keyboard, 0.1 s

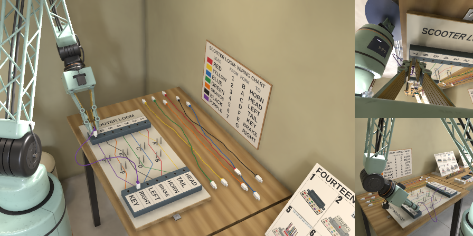R -318 943 1206, 33 74 -59, 87 0 49, 12. Camera 1029, 2 59 81, 100 -4 0

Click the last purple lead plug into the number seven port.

> f4 w1 x12
